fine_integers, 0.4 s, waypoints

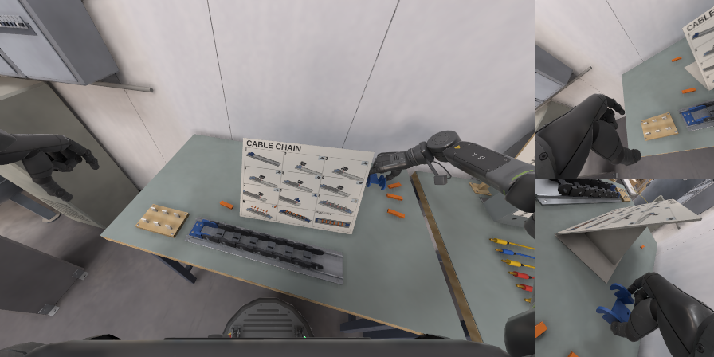R 542 -423 104, 24 -4 -97, 18 98 0, 34, tips 16 14 124, 13 80 125, 7 45 62, -10 42 56, -22 42 51. L 329 402 337, 1 0 -100, -100 0 -1, 49, tips 15 -3 124, 15 -90 125, 6 -43 74, -10 -40 66, -21 -39 60. Base. Head 0 48. Camera 70 0 626, 67 0 -74, 0 -100 0
54201,-42303,10404,2559,28840,-284,3387,1620,1370,12445,1313,7984,12513,664,4530,6242,-1005,4213,5628,-2194,4195,5087,32858,40209,33747,-22198,22138,-25,4881,1496,-297,12448,1527,-9029,12550,628,-4328,7430,-979,-4005,6620,-2148,-3876,5960,0,0,0,-6,8374

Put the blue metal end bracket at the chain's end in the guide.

54401,-42303,10204,2648,28948,-350,1926,1734,4808,11538,1840,4617,11641,667,4451,6293,-1006,4312,5530,-2143,4154,5111,33058,40209,33747,-22126,22264,-87,4958,1465,-315,12450,1532,-9014,12551,629,-4329,7440,-985,-4012,6566,-2127,-3872,5964,-2205,517,-723,8,8368
